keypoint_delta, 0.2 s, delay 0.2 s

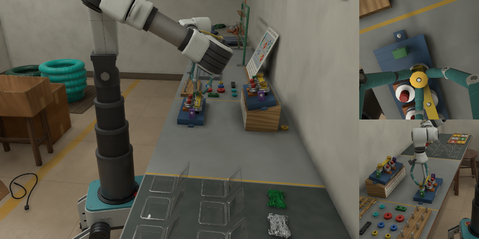R 91 461 1287, 0 100 0, 57 0 -82, 24, tips 0 -19 198, 17 9 200, -15 9 199. Base. Camera 544, 0 42 91, 100 0 0

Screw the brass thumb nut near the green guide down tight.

R500500500474500474523501528t500496500i503502500m497500499 B500500500
